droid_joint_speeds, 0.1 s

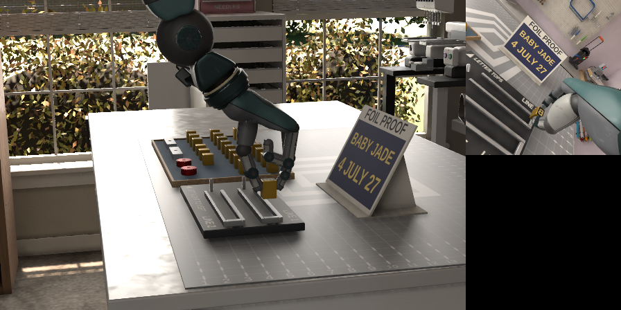R joints 90 70 89 -17 0, 74 -605 74, 0 0 -100, 0 -100 0, 7, tips 15 31 124, 15 61 125, 7 45 63. Torso joints 969. Base. Camera -955 -363 348, 96 -18 -22, -19 -98 -2

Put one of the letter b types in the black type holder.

[0.00, 0.24, -0.20, -0.04, 0.00, 1.00, 0.000, 0.000, 0.000, 0.000, 0.000, 0.000, 0.000, 0.000, 0.000, 0.000, 0.000, 0.000, 0.00]
